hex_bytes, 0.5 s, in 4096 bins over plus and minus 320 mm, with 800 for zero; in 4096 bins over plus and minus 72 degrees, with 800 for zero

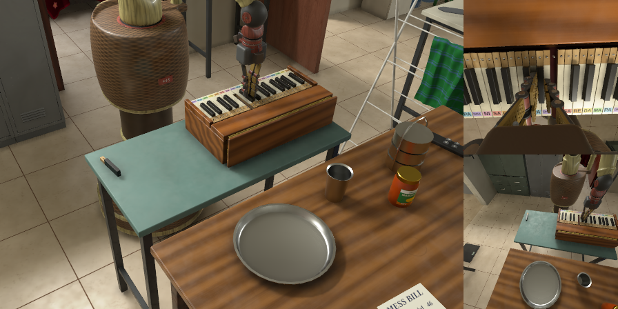R 94 837 1359, 0 100 -1, -81 0 -58, 11. Base. Camera 975, 3 64 77, 100 -4 0

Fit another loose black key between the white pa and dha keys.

7FF7FF80B800800800FFF800800800
